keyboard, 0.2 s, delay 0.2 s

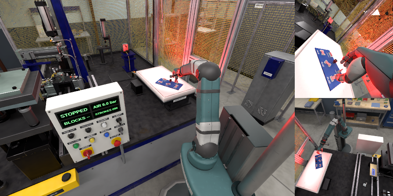R 223 580 1084, -1 94 34, -4 -34 94, 36, tips 15 21 124, 24 72 125, 6 72 125. Base. Camera 871, -1 58 81, 100 1 0

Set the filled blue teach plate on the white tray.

esc
